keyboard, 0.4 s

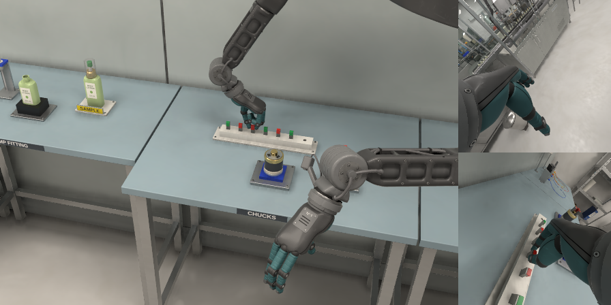R 77 1113 1579, 0 100 0, 97 0 -26, 0, tips 15 35 124, 16 57 125, 7 43 72, -10 40 64. L 120 879 779, 0 100 0, 74 0 67, 96, tips 15 12 123, 21 -106 124, 4 -106 125, -13 -107 122. Base. Camera 1171, 0 61 79, 100 0 0

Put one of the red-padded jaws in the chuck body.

R> d1 r22 s2 x1 thumb 0 1 0 index 0 -1 0 middle 0 0 -3 ring 0 0 -4
